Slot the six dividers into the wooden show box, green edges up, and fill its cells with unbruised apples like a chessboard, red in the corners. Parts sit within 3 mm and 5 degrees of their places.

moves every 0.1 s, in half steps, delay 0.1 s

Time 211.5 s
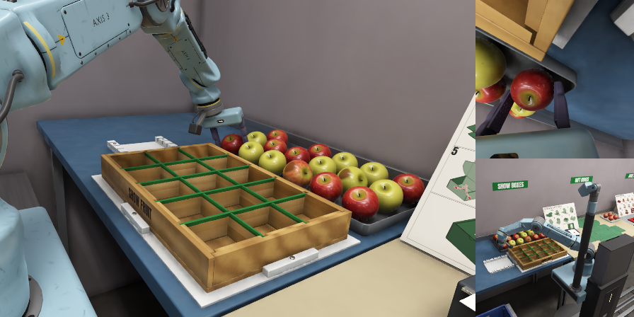C519 R489571481531594516406528522065e452488403

hold
hold
R500482500
R499458499
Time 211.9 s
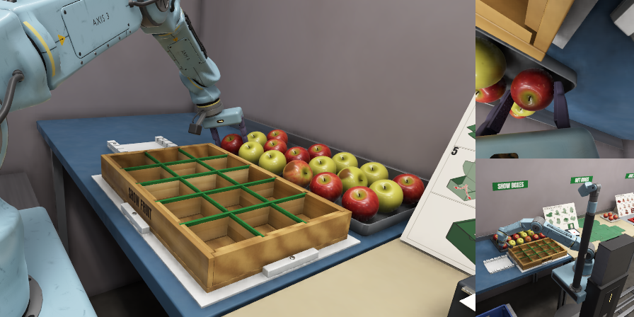C519 R489570481531594515406528522064e452488403

R492428491496500504500
R481414479490498507500
R462424459485498511500
R444448440485500514500
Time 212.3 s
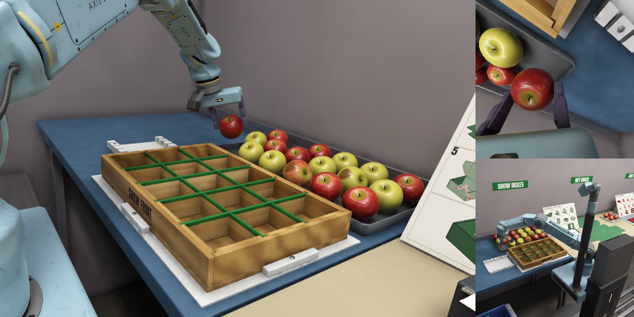C519 R486555478528595511405525520064e451480399

R433474428485500514500
R429490421484500512500
R428500419483500513500
R428500419483500513500
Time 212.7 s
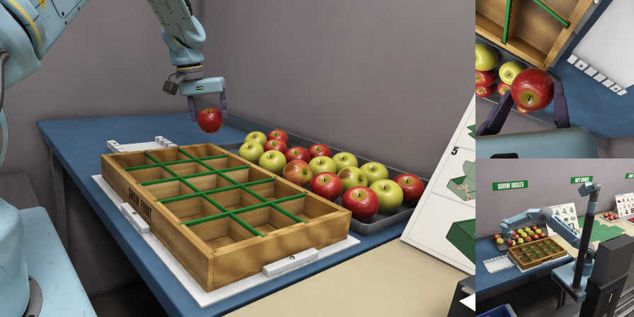C519 R471550463518598501403518518064e447465392

R427500418483500513500
R424500418483500513500
R428500419484500512500
R428502419485500514500
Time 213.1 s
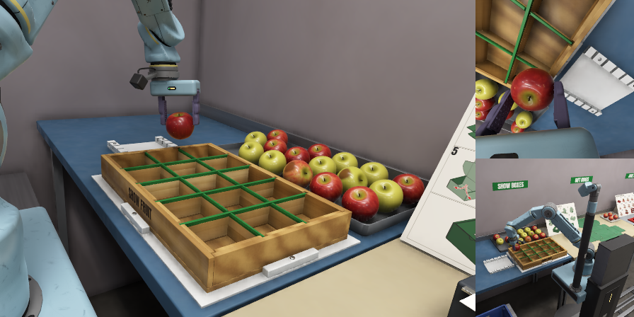C519 R456550445508599489402510516064e443456384

R428510419485500514500
R432520424484500512500
R446536441485500511500
R465548462490500510500
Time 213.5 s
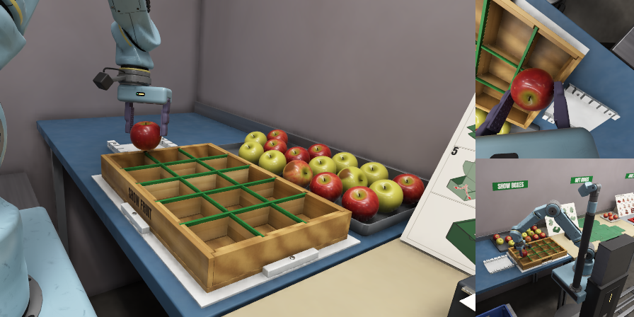C519 R441553429499598478401502516064e440450379

R482552478
R493542490
R497524497
hold
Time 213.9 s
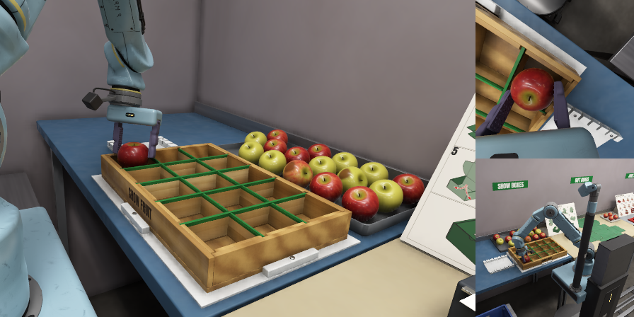C519 R437563424496597475401500516064e440453382

hold
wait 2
R500504500
R501510499
R501514499
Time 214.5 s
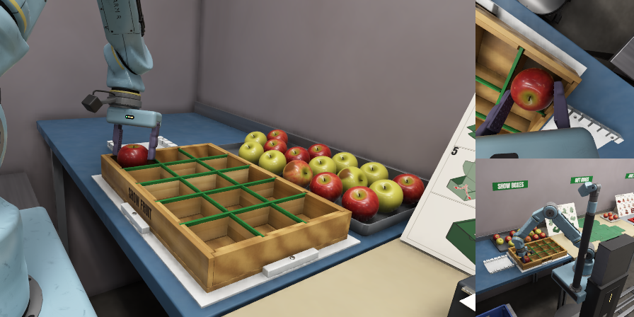C519 R437564425496597475401500516064e440454383

R500514500
R500510500
R500506500
hold
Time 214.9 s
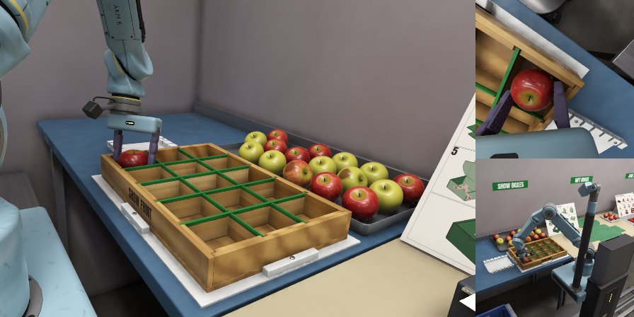C519 R437567424496597475401500516064e440455384

hold
R500502500500500500510
R500502500500500500504
hold
hold
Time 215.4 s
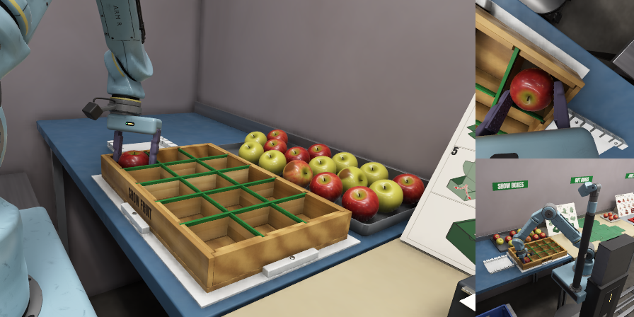C519 R437567424496597475401500516069e440455384

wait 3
R500496500
R500492500
R499476501
R504460504
